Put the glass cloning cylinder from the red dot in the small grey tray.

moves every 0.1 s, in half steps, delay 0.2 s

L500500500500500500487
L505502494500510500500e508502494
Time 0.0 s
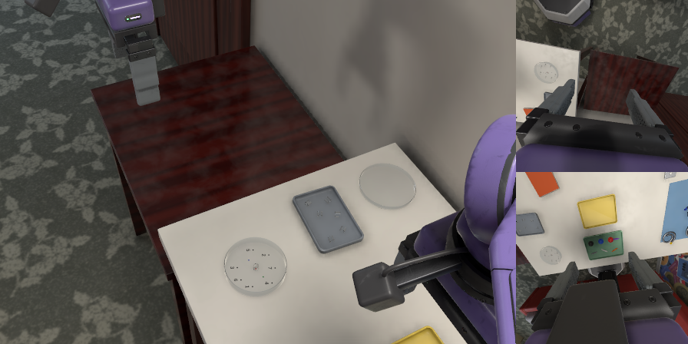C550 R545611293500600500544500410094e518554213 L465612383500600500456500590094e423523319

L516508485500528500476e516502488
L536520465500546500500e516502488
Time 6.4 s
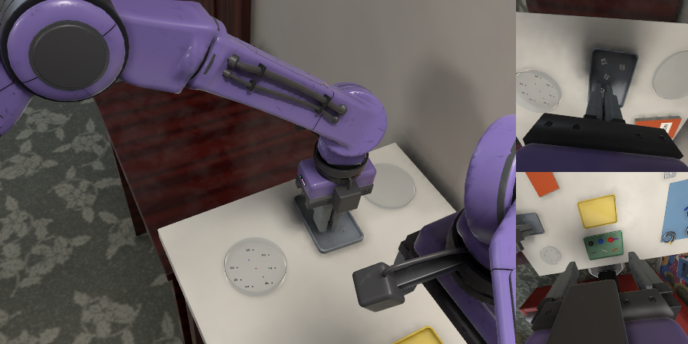C550 R545611293500600500544500410094e518554213 L533663359500600500595500532008e465564337

hold
L500502500
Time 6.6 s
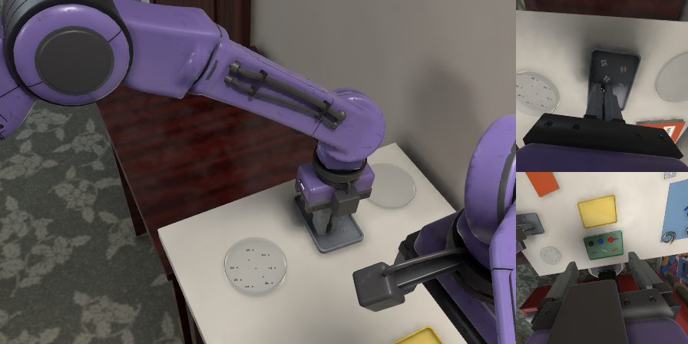C550 R545611293500600500544500410094e518554214 L533665359500600500595500532008e465565337

hold
hold
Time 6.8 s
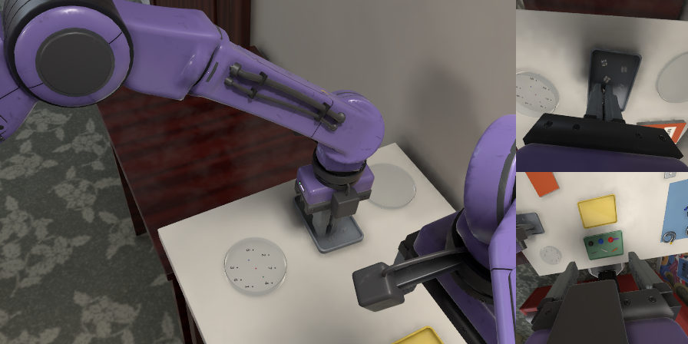C550 R545611293500600500544500410094e518554214 L532665359500600500595500532008e465565337

L500502500500500500510
L500502500500500500506
hold
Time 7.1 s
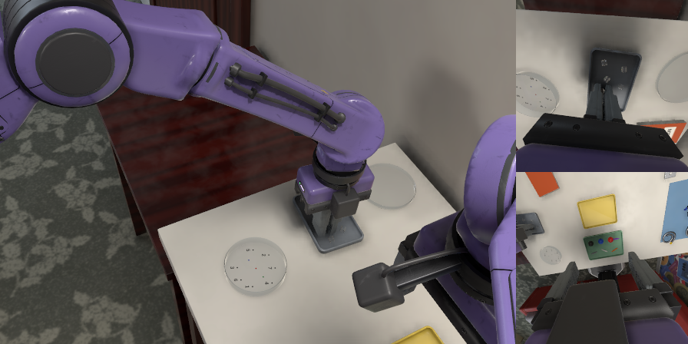C550 R545611293500600500544500410094e518554214 L532665359500600500595500532008e465565337

hold
L500494500
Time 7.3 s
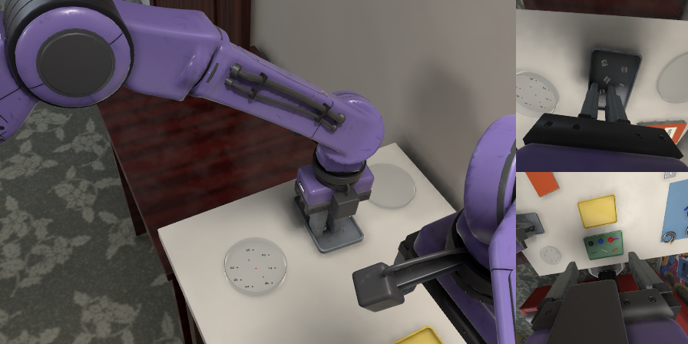C550 R545611293500600500544500410094e518554214 L533665359500600500595500532013e465565337

L500486500
L500472500
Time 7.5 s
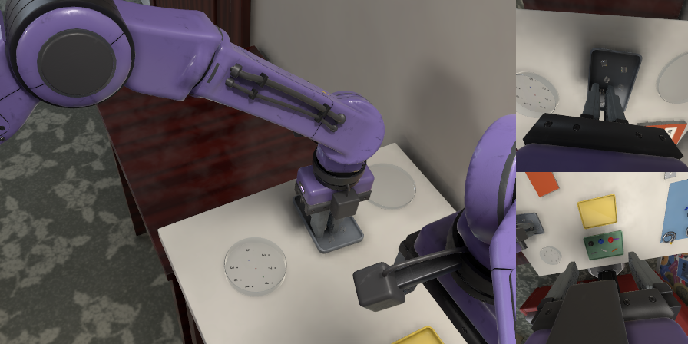C550 R545611293500600500544500410094e518554214 L533665359500600500595500532014e465565337

L500454500
L496434498
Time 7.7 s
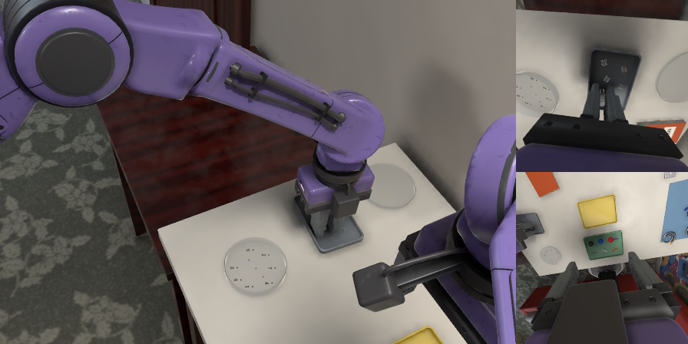C550 R545611293500600500544500410094e518554213 L533664359500600500595500532014e465563337

L492412496
L481402492500500500540
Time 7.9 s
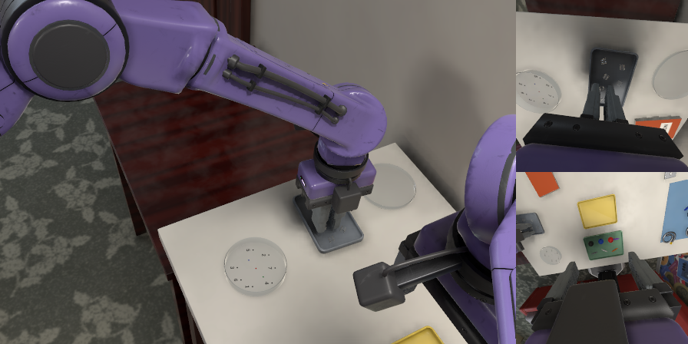C550 R545611293500600500544500410094e518554214 L533659359500600500595500532014e463560337

L467404487500500500540e458428482
L461422485498500501540
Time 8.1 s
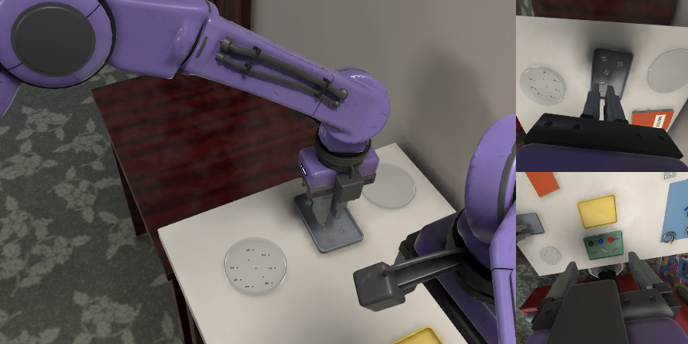C550 R545611293500600500544500410094e518554214 L532651359500600500595499532014e460555336

L463448485498500501540
L473472488500500503540
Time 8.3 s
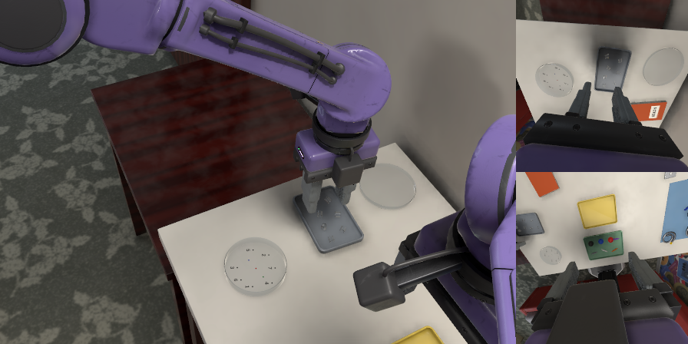C550 R545611293500600500544500410094e518554214 L529643358501600500595499532054e456548334

hold
L494496499
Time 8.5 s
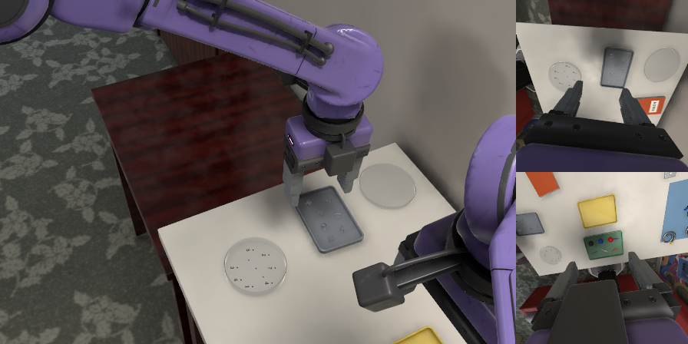C550 R545611293500600500544500410094e518554214 L526638356501600500595499532093e454545333

hold
hold
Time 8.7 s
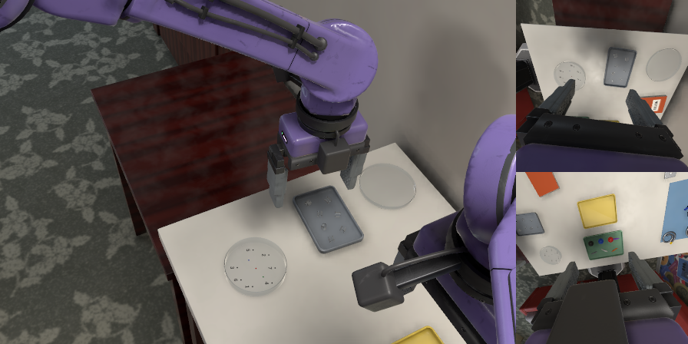C550 R545611293500600500544500410094e518554214 L525638356500600500595500532094e453544333

hold
hold
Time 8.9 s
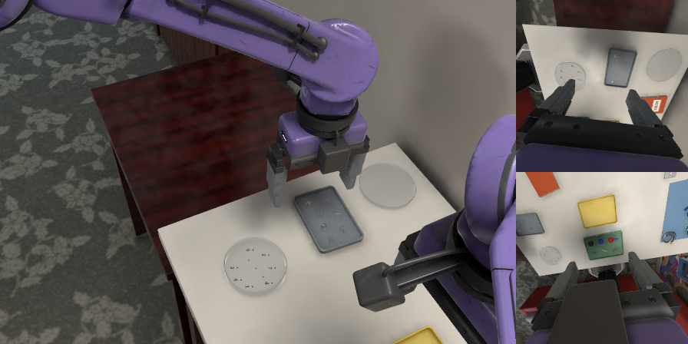C550 R545611293500600500544500410094e518554214 L524638356500600500595500532094e453544333

hold
hold
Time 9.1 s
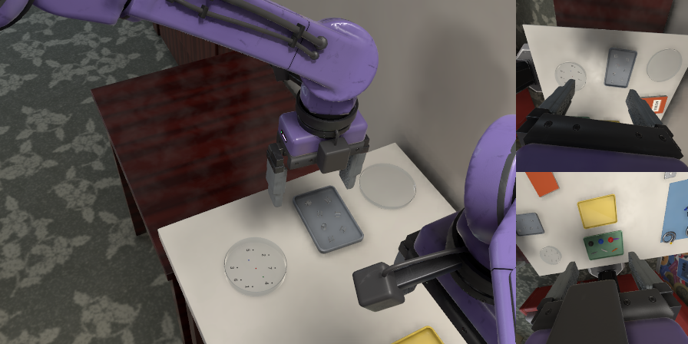C550 R545611293500600500544500410094e518554214 L524638356500600500595500532094e453544333

hold
hold
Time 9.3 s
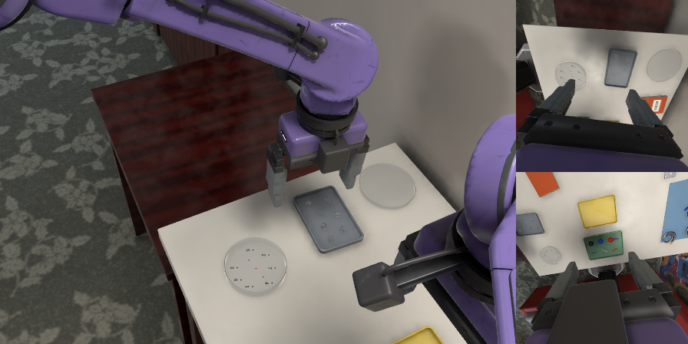C550 R545611293500600500544500410094e518554214 L524638356500600500595500532094e453544333

hold
hold
